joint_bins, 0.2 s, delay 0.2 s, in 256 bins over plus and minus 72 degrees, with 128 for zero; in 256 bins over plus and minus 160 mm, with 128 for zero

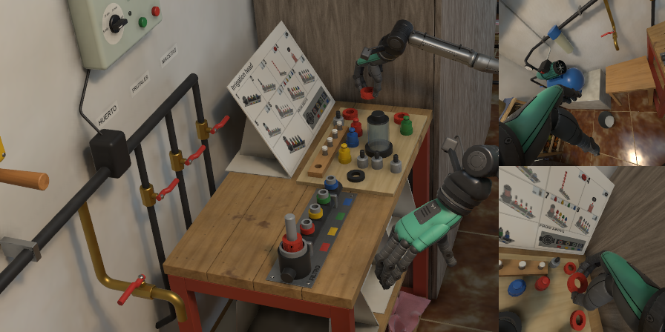R joints -1 47 32 87 26 -71 31, 403 -676 888, 3 0 -100, 58 -82 2, 35, tips 15 21 124, 24 71 126, 6 70 125, -10 40 58, -21 41 53. L joints 55 86 -36 132 67 -81 55, 427 305 1075, 0 0 -100, -99 -17 0, 96, tips 15 12 123, 21 -106 124, 4 -106 125, -13 -107 122, -28 -104 102. Torso joints 284. Base. Camera 594 1346 1970, 7 -84 -54, -99 -1 -11

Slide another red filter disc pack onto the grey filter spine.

130 127 121 137 129 125 128 53 128 128 128 128 128 128 128 128 128 128 128 128 128 128 128 128 128 128 128 128 128 128 255 128 128 128 128 128 128 128 128 128 128 128 128 128 128 128 128 128 128 128
